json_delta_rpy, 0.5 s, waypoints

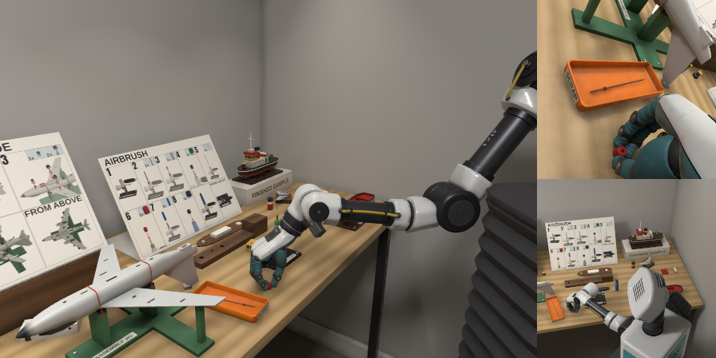R 599 -182 15, 0 0 -100, 98 19 0, 4, tips 15 36 124, 24 57 125, 6 53 125, -10 41 66, -21 39 59. Base. Camera 641 625 538, -5 -95 -31, -100 5 0

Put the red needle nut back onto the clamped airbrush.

{"arm": {"position": {"x": 0.1, "y": -0.2, "z": 23.6}, "rotation": {"roll": -0.2, "pitch": -0.1, "yaw": 10.2}, "grip": 0.00, "thumb": {"thumb_x": 1.5, "thumb_y": 13.5, "thumb_z": -3.9}, "index": {"index_x": -1.7, "index_y": -8.6, "index_z": -3.1}, "middle": {"middle_x": -0.5, "middle_y": -4.4, "middle_z": -2.6}, "ring": {"ring_x": -0.4, "ring_y": 0.0, "ring_z": -5.7}, "little": {"little_x": 0.8, "little_y": 0.5, "little_z": -4.1}}}
